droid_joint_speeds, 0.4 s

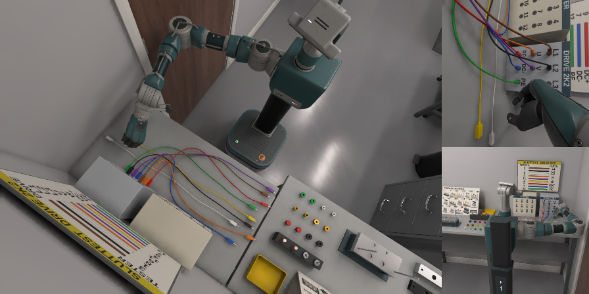R joints 86 77 -84 95 68 -41 -29, 626 -432 89, 46 -49 -74, 74 68 1, 10, tips 15 29 125, 15 64 125, 6 44 74, -10 40 66, -22 40 59. Torso joints 598. Base. Camera 704 -1 1003, -28 -11 -95, -55 84 6

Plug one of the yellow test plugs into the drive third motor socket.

[0.02, -0.07, -0.15, 0.15, -0.95, -0.59, 1.38, 0.90, 0.000, 0.000, 0.000, 0.000, 0.000, 0.000, 0.000, 0.000, 0.000, 0.000, 0.000, 0.000, 0.000, 0.000, 0.000, -0.001, 0.000, 0.000, 0.000]
